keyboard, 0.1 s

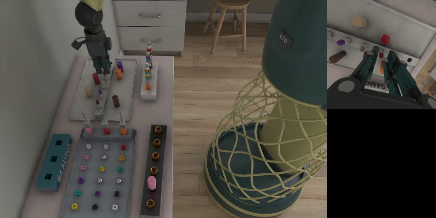R -239 703 750, 1 100 1, -1 -1 100, 23. Camera 796, 0 79 61, 100 0 0

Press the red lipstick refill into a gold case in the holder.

> d1 f10 w1
